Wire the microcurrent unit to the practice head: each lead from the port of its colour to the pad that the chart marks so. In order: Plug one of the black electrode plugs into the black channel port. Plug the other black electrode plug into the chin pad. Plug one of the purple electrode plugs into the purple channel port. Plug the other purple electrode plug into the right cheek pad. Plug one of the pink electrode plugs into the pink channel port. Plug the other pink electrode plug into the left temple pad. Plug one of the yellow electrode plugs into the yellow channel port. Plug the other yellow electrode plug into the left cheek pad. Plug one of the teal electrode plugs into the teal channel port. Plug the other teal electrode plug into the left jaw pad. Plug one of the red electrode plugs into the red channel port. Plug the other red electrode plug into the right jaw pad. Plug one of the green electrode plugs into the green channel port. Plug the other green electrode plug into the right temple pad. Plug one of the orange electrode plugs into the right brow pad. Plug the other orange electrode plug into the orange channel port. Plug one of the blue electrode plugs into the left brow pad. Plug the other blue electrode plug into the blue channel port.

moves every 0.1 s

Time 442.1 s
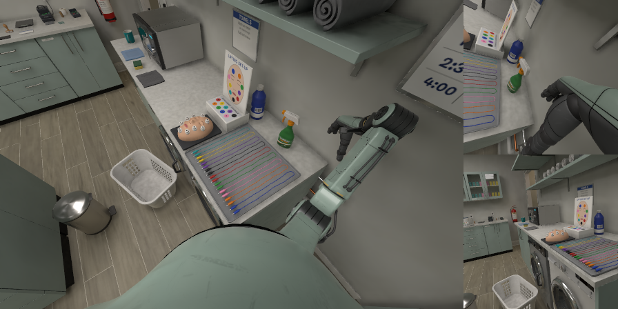C553 R605636374500600500511500599115t519487648i527625649m505626650r484626645e558632297

hold
Rm500498500
Ri497500500m500477498r500488501
Ri495500500m501448482r500451492
Ri493500499m502436455r502430465
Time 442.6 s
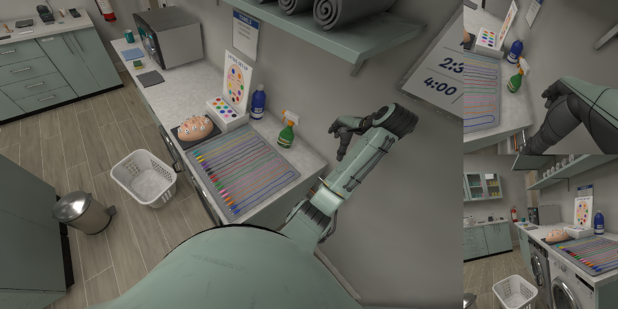C553 R605636374500600500511500599099t519487648i523624649m506585640r483591643e558632297

Rm502454450r503441438
Rm502480465r504473445
Rm501496486
Rm500498492r500500491
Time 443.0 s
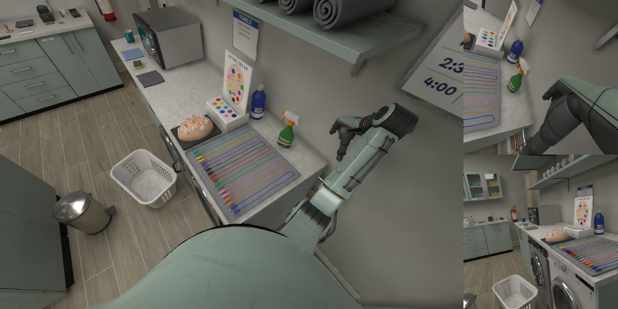C553 R605636374500600500511500599081t520487647i520621650m508553595r487548581e558632297

Rm500500494
B500500501
B500500505
B500500510
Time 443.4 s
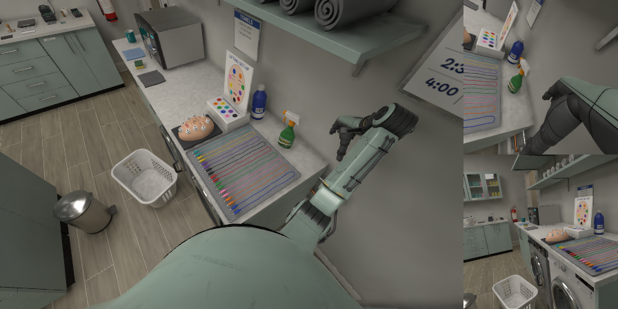C553 R605636374500600500511500599081t520487647i520621650m508553590r487548580e559632297

B499500514
B499500519
B499500523
R499500500 B499500528
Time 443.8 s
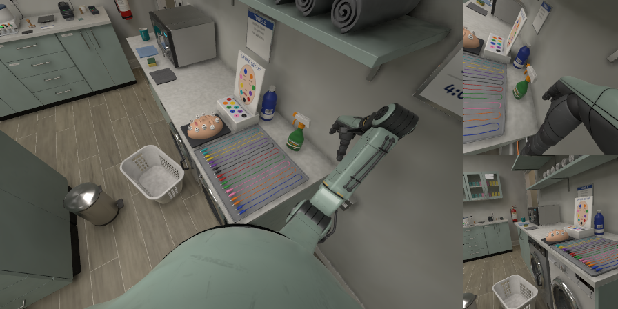C553 R605636374500600500511500599081t520487647i520621650m508553590r487548580e559632296

R499500501 B498500532
B498500536
B498500539
B498500543
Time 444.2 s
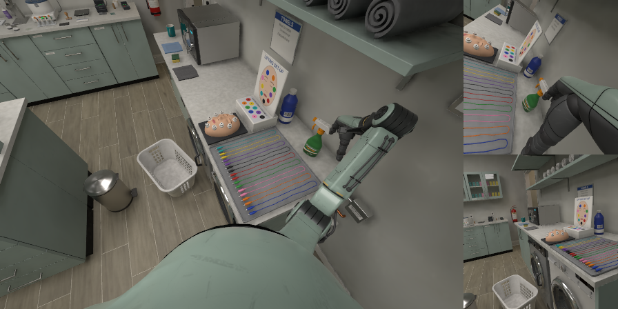C553 R605636374500600500511500599081t520487647i520621650m508553590r487548580e559632296

R499500500 B498500547
B498500550
B497500553
B497500556
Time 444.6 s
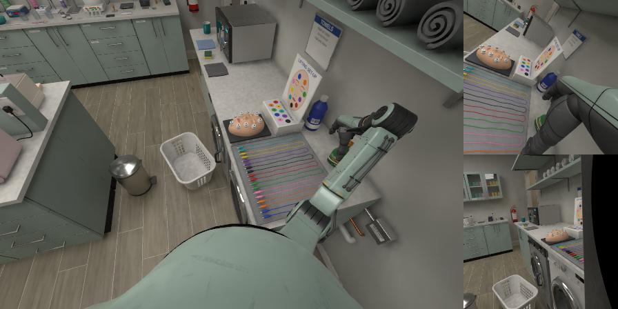C553 R605636374500600500511500599081t520487647i520621650m508553590r487548580e560632296

B497500559
B497500561
B497500563
B497500565
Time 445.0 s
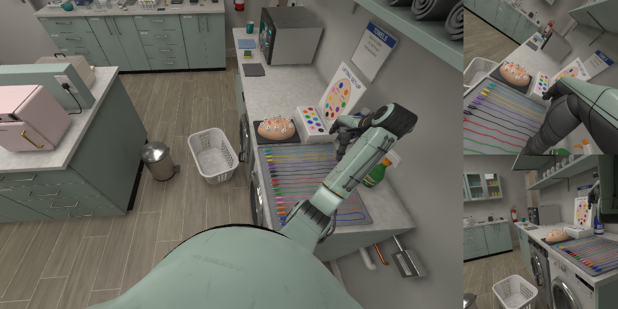C553 R605636374500600500511500599081t520487647i520621650m508553590r487548580e560632295

B497500566
R499499500 B497500567
B497500568
B497500570
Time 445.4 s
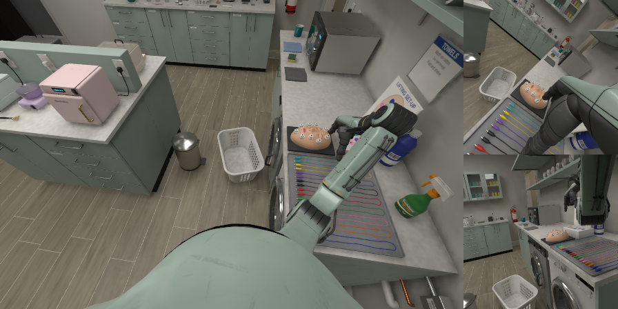C553 R605636374500600500511500599081t520487647i520621650m508553590r487548580e560632296

B496500570
B496500570
B497500569
B497500568
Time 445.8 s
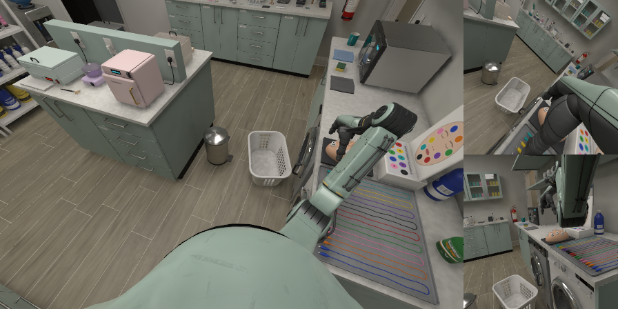C553 R605636374500600500511500599081t520487647i520621650m508553590r487548580e560632296

B497500567
B497500566
R500500500 B497500565
B496500563
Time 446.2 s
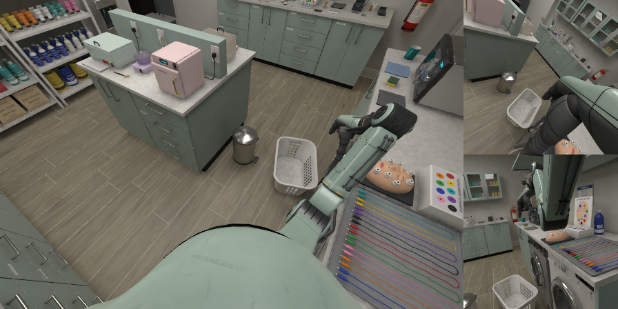C553 R605636374500600500511500599081t520487647i520621650m508553590r487548580e560632296

B497500561
B497500558
B497500556
B497500553
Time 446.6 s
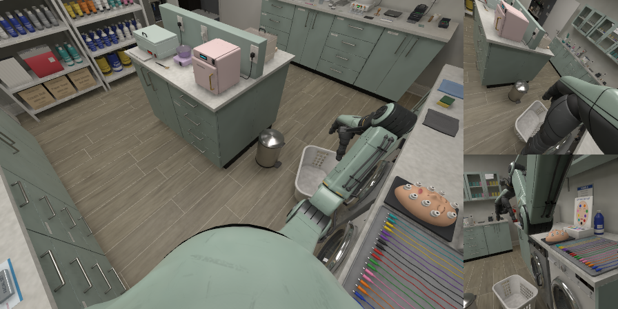C553 R605636374500600500511500599081t520487647i520621650m508553590r487548580e560632296

B498500550
R500500499 B498500546
B498500543
B498500539
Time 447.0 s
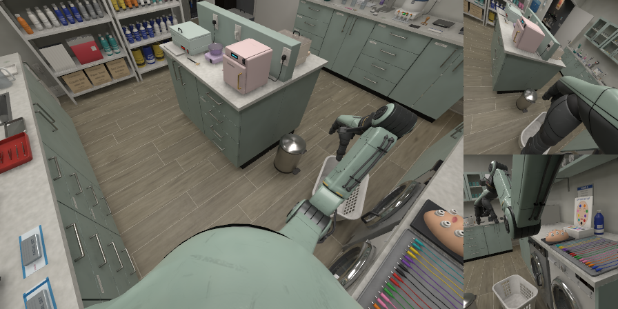C553 R605636374500600500511500599081t520487647i520621650m508553590r487548580e559632296

B498500535
B498500531
B499500527
B499500523
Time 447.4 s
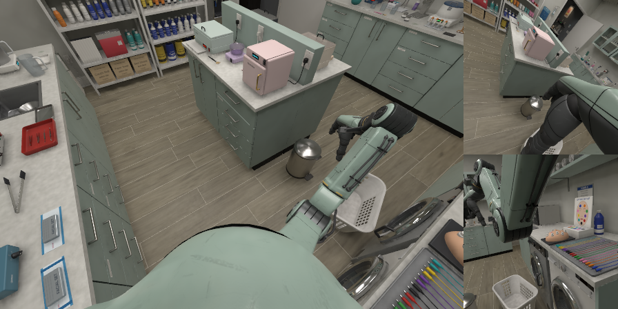C553 R605636374500600500511500599081t520487647i520621650m508553590r487548580e559632296

R501500500 B499500518
R502500499 B499500514
B499500509
B500500504
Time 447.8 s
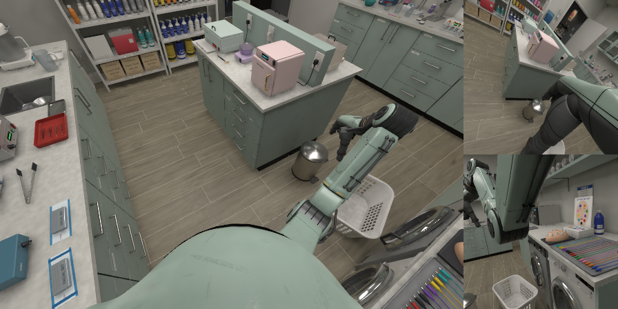C553 R605636374500600500511500599081t520487647i520621650m508553590r487548580e559632297

B502500500
B506500497
B512500493
B519500489
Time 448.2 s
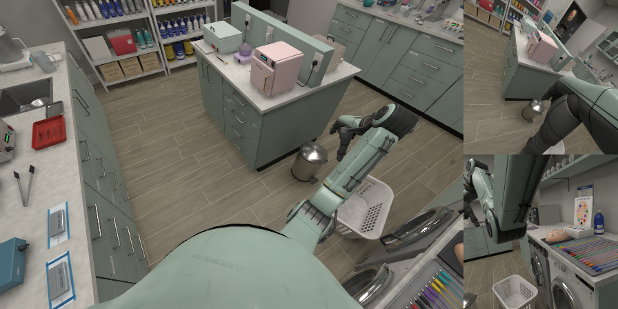C552 R605635374500600500511500599081t520487647i520621650m508553590r487548580e558632297

R500501502 B525500486
B530499483
B535499481
B540499480
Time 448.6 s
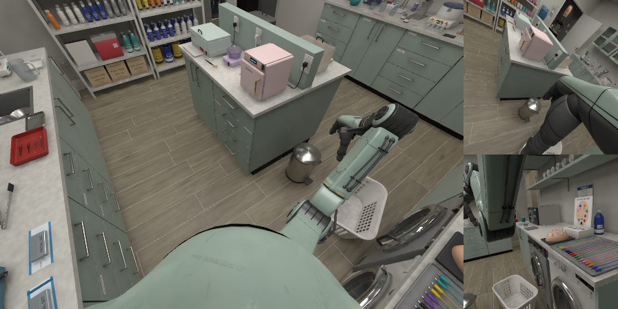C552 R605636374500600500511500599081t520487647i520621650m508553590r487548580e558632295

B545499478
B550499476
R501501501 B554499474
B556498472
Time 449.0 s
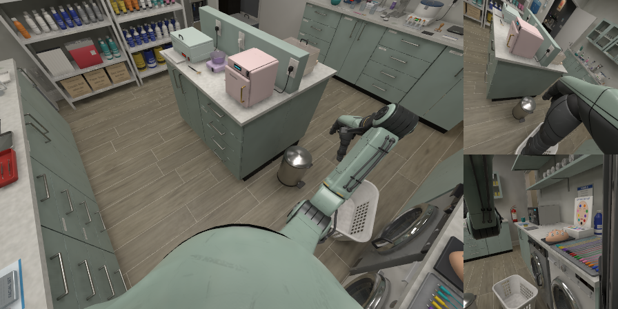C553 R605636374500600500511500599081t520487647i520621650m508553590r487548580e558632294

B559498470
B561498472
B562498471
B563498469
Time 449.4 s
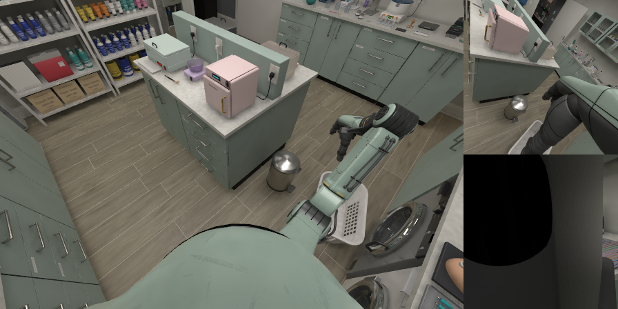C553 R605636374500600500511500599081t520487647i520621650m508553590r487548580e557632294

B564498469
B564498469
B562498470
B560498471
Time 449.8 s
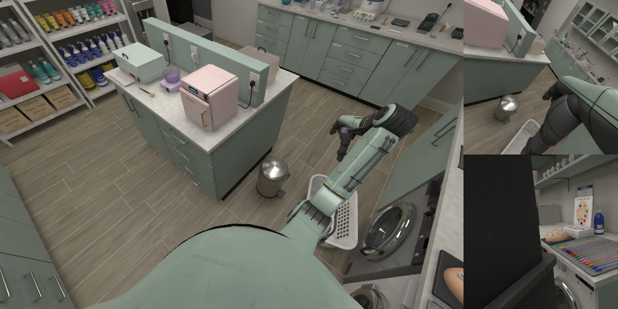C553 R605636373500600500511500599081t520487647i520621650m508553590r487548580e557632293

B559498472
B557498473
B553499475
B549499477
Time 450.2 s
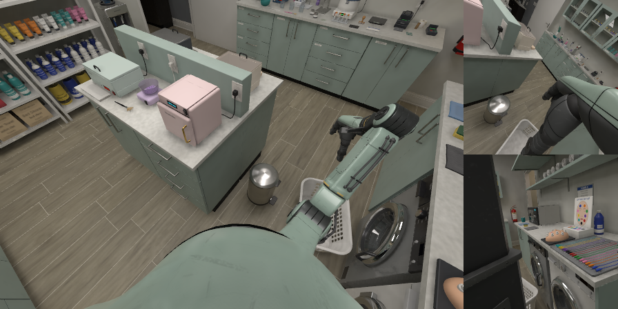C553 R605636373500600500511500599081t520487647i520621650m508553590r487548580e558632294

B545499477
B541499479
B536499483
R499499500 B530499486
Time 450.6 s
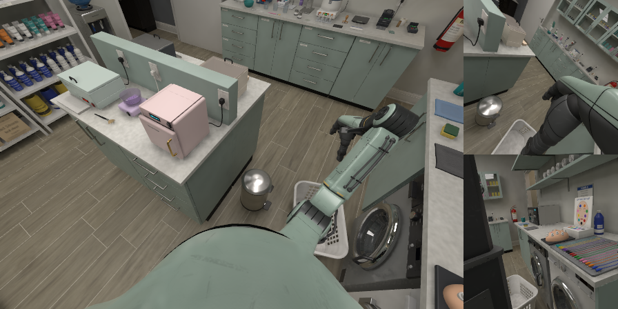C553 R605636374500600500511500599081t520487647i520621650m508553590r487548580e558632295

B524499489
B519500492
B513500494
B506500496
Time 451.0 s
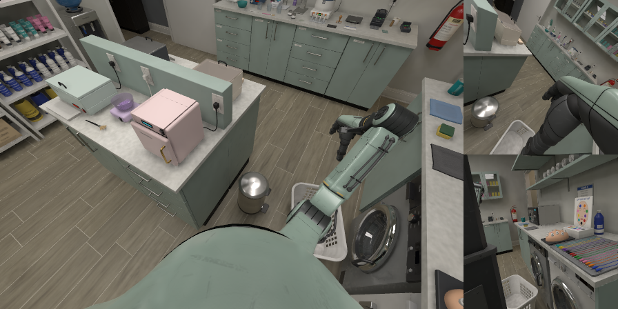C553 R605636374500600500511500599081t520487647i520621650m508553590r487548580e558632296

B502500496
B501500494
B502500490
B504500486
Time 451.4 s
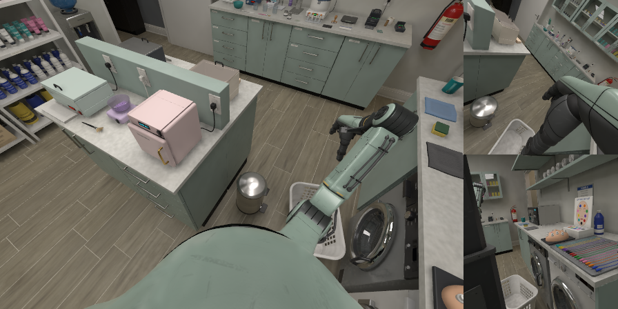C552 R605635374500600500511500599081t520487647i520621650m508553590r487548580e558632297

B505500481
B506499477
R501500499 B508499473
B509499470
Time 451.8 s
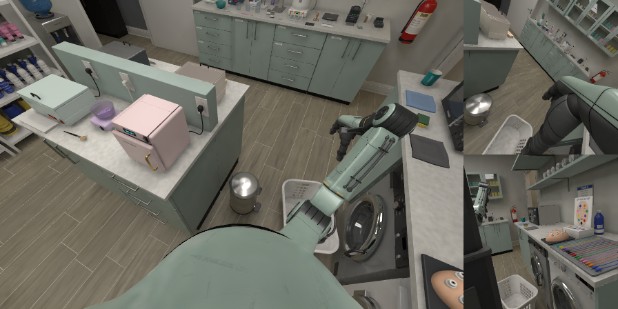C552 R605636374500600500511500599081t520487647i520621650m508553590r487548580e558632297

B510499466
B511499462
B512499458
B513499454
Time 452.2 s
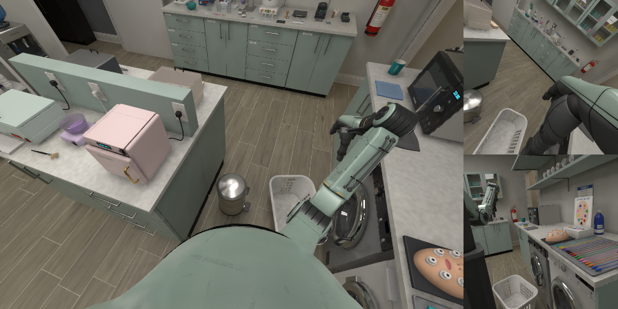C553 R605636374500600500511500599081t520487647i520621650m508553590r487548580e557632297

R501500499 B514499451
B515499449
B516499446
B517499443
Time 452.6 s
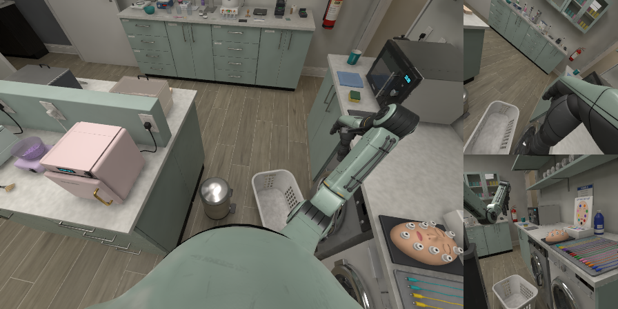C553 R606636374500600500511500599081t520487647i520621650m508553590r487548580e557632297

B517499440
B517499438
B518498436
B519498434
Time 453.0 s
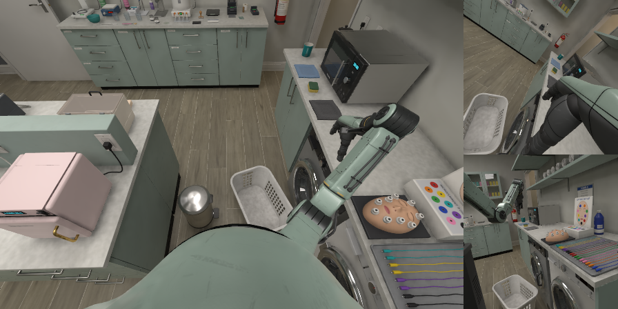C553 R606636374500600500511500599081t520487647i520621650m508553590r487548580e557632297

B519498434
R500500500 B519498434
B519498433
B520498432
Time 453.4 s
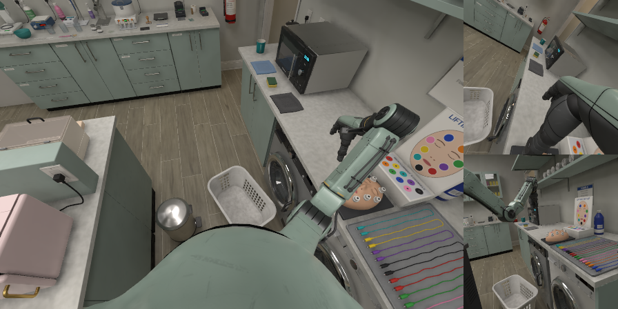C553 R606636373500600500511500599081t520487647i520621650m508553590r487548580e557632297

B520498432
B519498433
B519498433
B519498433
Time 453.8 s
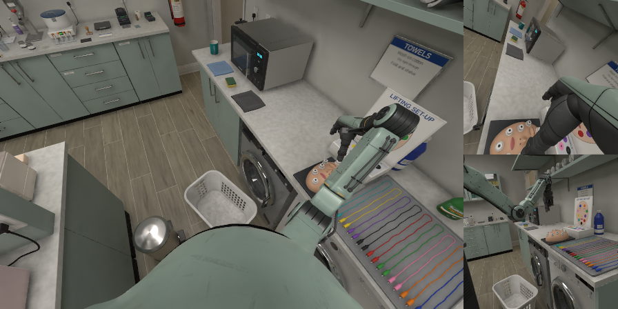C553 R606636373500600500511500599081t520487647i520621650m508553590r487548580e557632297

B518498435
B518498437
B518498438
B517498441
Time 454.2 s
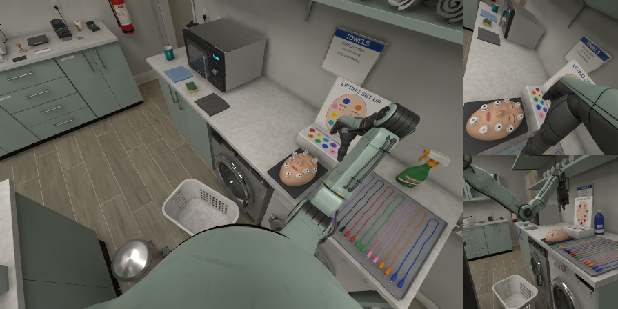C553 R606636373500600500511500599081t520487647i520621650m508553590r487548580e557632297

B516498443
B515498446
B514498449
B514498452
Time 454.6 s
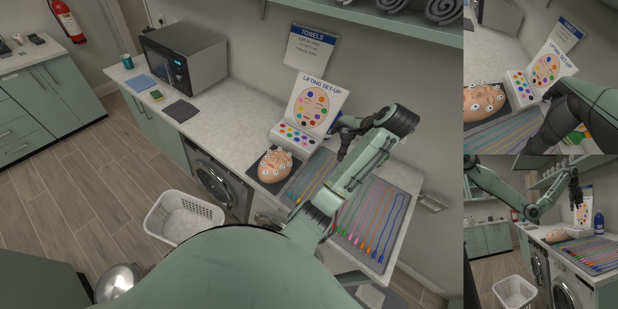C553 R606636373500600500511500599081t520487647i520621650m508553590r487548580e557632297

R499500500 B513498455
B512498459
B510498463
B509498466
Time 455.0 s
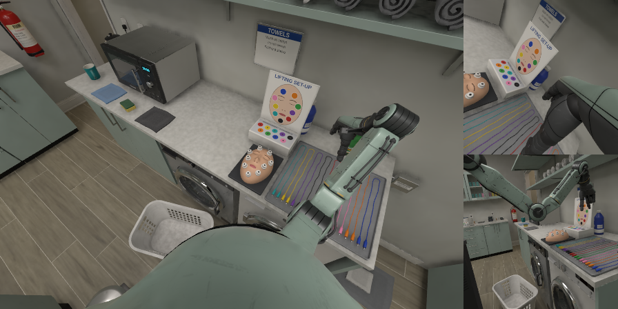C553 R605636373500600500511500599081t520487647i520621650m508553590r487548580e558632296

R499499500 B509498470
B508499473
B506499479
B504499482
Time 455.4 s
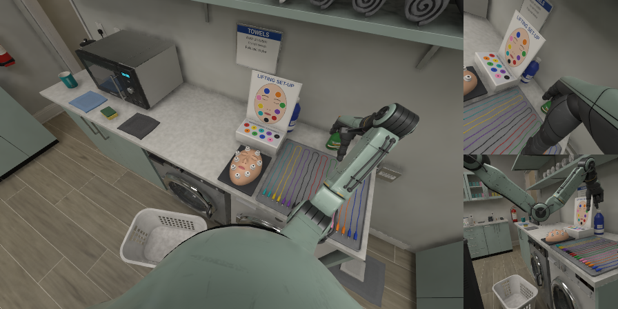C553 R605636374500600500511500599081t520487647i520621650m508553590r487548580e558632296

R498500500 B503499485
B502499488
B501499492
hold
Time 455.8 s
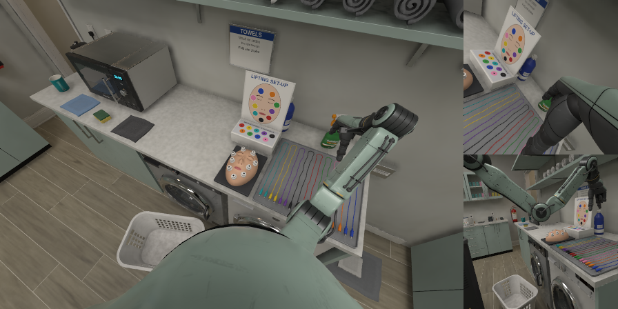C553 R605636374500600500511500599081t520487647i520621650m508553590r487548580e558632297

hold
R500499500
hold
hold
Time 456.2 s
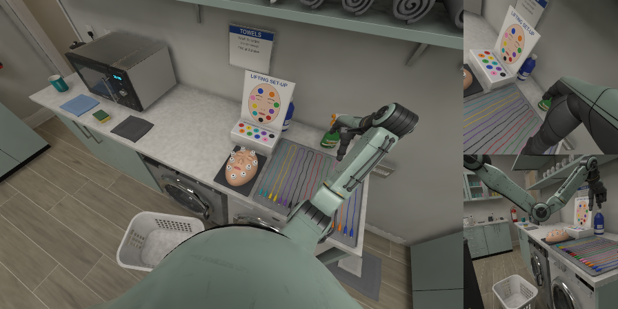C553 R605636374500600500511500599081t520487647i520621650m508553590r487548580e558632297

hold
hold
hold
R491509490500503500500t500503501i500498500 B500500500
R481520479500505500500t500506501i500494500
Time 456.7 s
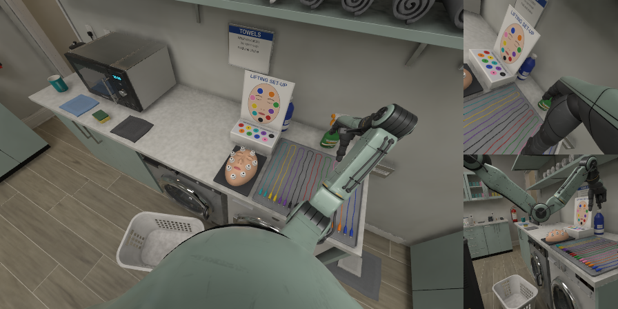C553 R604637372500600500513500599080t520487648i520619650m508553590r487548580e557634295

R476529474501506500500t500509501i500492500
R476533473501507500500t500510500i500493499
R476535473500507500500t500510500i500493499
R477537473500507500500t500511500i500492500
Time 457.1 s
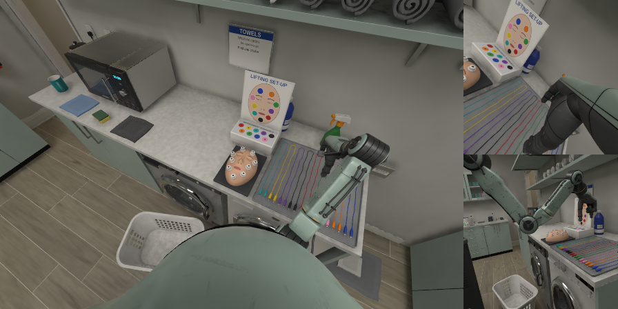C553 R593651361500600502523498597062t520500649i520609650m508553590r487548580e543648282

R477538474500507500500t500511500i500490496
R477537474500508500500t500510497i500489490
R477537474500507500500t500510490i501490485
R477538475500507500500t501511483i502491485
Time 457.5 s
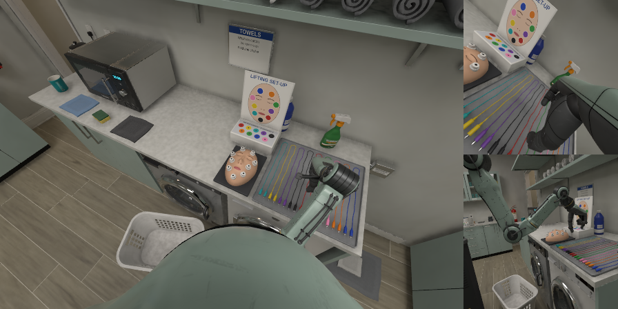C553 R583668349501600502534498594040t520514645i520594640m508553590r487548580e526658266

R478539475500507500500t502509483i502491490
R479538476501507500500t502507490i502491496
R483536481501506500500t501508496i501490499
R487532486500505500500t500509499i501490500
